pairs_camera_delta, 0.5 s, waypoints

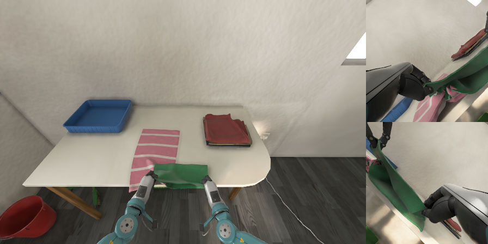R 106 302 673, -11 11 99, -13 -99 9, 0, tips 15 47 121, 21 55 126, 6 54 124. L -135 270 649, 12 11 99, -13 99 -9, 0, tips 17 -46 122, 22 -55 126, 6 -52 123. Base. Head 0 42. Camera 711, 0 -74 -67

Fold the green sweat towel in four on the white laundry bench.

R: position x=+0 y=-16 z=-6 thumb thumb_x=+6 thumb_y=+29 thumb_z=-18 index index_x=-2 index_y=-25 index_z=-14 middle middle_x=-1 middle_y=-10 middle_z=-6 | L: position x=-1 y=-10 z=-2 thumb thumb_x=+3 thumb_y=-30 thumb_z=-18 index index_x=-4 index_y=+26 index_z=-14 middle middle_x=+0 middle_y=+9 middle_z=-5 | base forward=+0 left=+0 turn_left=+0.0
